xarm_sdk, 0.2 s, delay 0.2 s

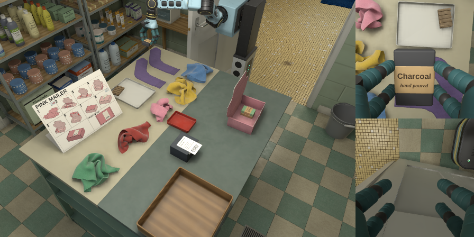R 81 -586 72, 0 0 -100, -5 100 0, 57, tips 18 -37 131, 19 36 131, -19 37 131, -19 -37 131. L 291 671 326, -2 31 -95, 100 6 0, 46, tips 19 30 130, 19 -32 131, -19 -32 131, -19 31 131. Base. Camera -700 1825 1233, 38 -57 -73, -83 -56 1
right.set_servo_cartesian([81.1, -586.1, 71.7, -179.9, 0.0, -177.2])
right.set_gripper_position(436)
right.move_thumb(18.4, -37.0, 131.4)
right.move_index(18.6, 36.4, 130.6)
right.move_middle(-18.6, 37.0, 131.3)
right.move_ring(-18.6, -36.6, 131.3)
left.set_servo_cartesian([290.6, 671.4, 325.8, -179.8, -18.1, 93.6])
left.set_gripper_position(349)
left.move_thumb(18.6, 30.5, 130.4)
left.move_index(18.6, -31.6, 131.1)
left.move_middle(-18.6, -31.6, 131.0)
left.move_ring(-18.6, 30.7, 131.0)
base.move(0.0, 0.0, 0.0)

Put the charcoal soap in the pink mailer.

right.set_servo_cartesian([80.9, -585.8, 71.8, -179.9, 0.1, -177.2])
right.set_gripper_position(437)
right.move_thumb(18.4, -36.8, 131.4)
right.move_index(18.6, 36.6, 130.7)
right.move_middle(-18.6, 36.7, 131.3)
right.move_ring(-18.6, -36.5, 131.3)
left.set_servo_cartesian([290.5, 671.6, 326.0, -179.8, -18.1, 93.6])
left.set_gripper_position(240)
left.move_thumb(18.6, 15.0, 126.4)
left.move_index(18.6, -5.6, 123.4)
left.move_middle(-18.6, -6.5, 124.0)
left.move_ring(-18.6, 6.3, 124.0)
base.move(-32.3, -1.0, 0.0)
